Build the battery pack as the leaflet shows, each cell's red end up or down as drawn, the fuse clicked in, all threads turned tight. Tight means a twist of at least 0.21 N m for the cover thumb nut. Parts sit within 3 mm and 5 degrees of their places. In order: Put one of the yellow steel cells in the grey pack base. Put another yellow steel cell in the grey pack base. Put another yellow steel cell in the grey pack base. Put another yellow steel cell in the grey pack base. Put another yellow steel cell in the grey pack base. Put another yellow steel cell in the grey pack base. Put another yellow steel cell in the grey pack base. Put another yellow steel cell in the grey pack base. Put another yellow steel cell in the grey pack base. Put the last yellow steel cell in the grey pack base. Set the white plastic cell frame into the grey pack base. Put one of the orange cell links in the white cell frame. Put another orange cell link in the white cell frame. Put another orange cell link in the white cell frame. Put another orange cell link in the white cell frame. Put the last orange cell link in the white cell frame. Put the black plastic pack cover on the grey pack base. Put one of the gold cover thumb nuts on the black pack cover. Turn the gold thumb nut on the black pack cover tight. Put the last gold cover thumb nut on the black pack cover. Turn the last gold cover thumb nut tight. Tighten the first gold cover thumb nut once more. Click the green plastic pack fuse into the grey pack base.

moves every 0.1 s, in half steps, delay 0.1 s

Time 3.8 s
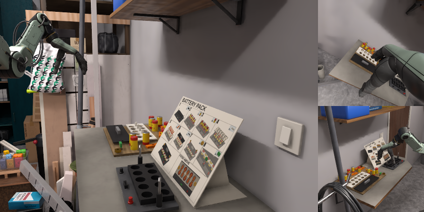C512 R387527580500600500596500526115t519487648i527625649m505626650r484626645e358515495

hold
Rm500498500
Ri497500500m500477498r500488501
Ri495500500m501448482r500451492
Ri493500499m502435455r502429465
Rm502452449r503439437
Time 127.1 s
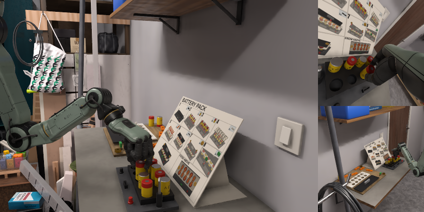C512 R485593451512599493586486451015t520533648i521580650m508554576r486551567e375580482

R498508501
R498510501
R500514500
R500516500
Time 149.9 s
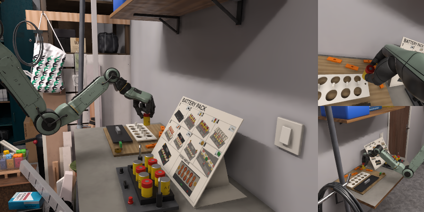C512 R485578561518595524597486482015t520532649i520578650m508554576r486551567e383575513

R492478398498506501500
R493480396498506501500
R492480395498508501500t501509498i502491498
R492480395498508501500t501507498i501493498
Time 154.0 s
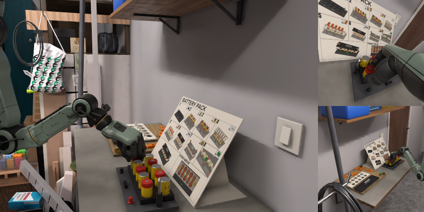C512 R478597473521596521592488464016t520531649i521578650m508554576r486551567e361584485

Rt501510498i501492498
Rt501515497i502487497
Rt502520495i503482495
Rt502519495m500501499
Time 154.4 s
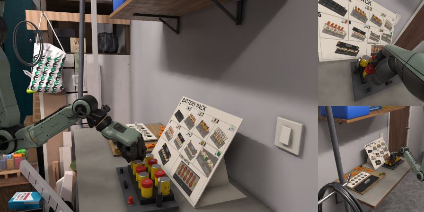C512 R478598473521596521592488464015t520532648i521578650m509553577r486551568e361584485

Rt501517496i502484496r500500499
R500500500t501510498i501490498
R500502500t500502500i500498500m500499501r500501500
Rt500499500i500501500r500500501
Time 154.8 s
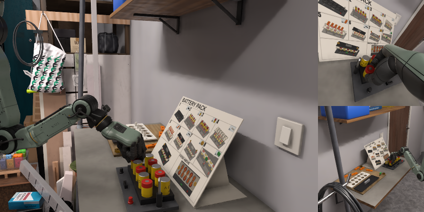C512 R478598473521596521592487464015t520532649i520579650m509554576r486551567e361584485

hold
R500490503t500499500i500500499
R499462506500502500500t500499500i500501500
R499438518500504500500t501496500i500504500
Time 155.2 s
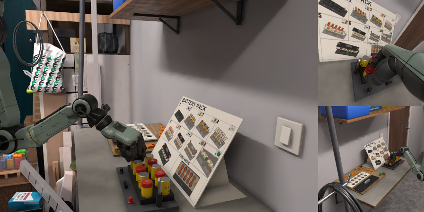C512 R478596474521596521592488463018t519530649i520580650m509553577r486551569e361584485

R497434542501510502500t500492500i499509500m500499505r500498504
R497444568502514503500t500490500i499511500m500500507r500497507
R499466590502518503500t499489500i499511500m500499509r500497508
R498486602502520503500t500489500i500511500m499500507r500499506
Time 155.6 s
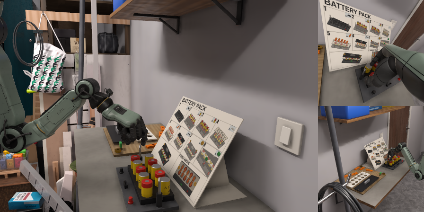C512 R478583485522595520589489455030t519522649i520590650m509552583r487549574e366583487

R498494608504522502500t500489500i500511500m499500505r500500504
R498496608504522502500t500488500i500511500r500500503
R496498606504522502500t500488500i500511500
R496498606504522502500t500488500i500511500m500500501
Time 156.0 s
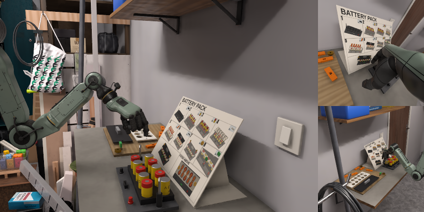C512 R478582508524595518580491440051t519508649i519604650m508552589r487548579e369582494

R498498608504522502500t500489500i500511500
R498498608504520502500t500489500i500511500
R496498606504520502500t500490499i500510499
R496498606504522502500
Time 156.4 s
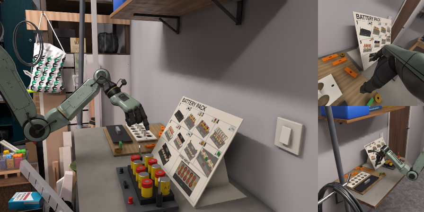C512 R477581532527595516568493427073t519493649i519619650m508552589r487548580e375579505

R496496606504522502500
R496496606506522501500
R496498606506522501500
R496498606504520502500
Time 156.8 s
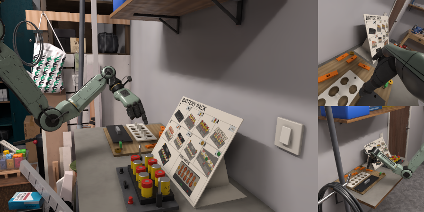C512 R476581555529595514554496416079t519489648i519621650m508552589r487548580e382573520

R496496606504520502500
R498498605506522501500
R497504601504520499500
R496514589504518499500
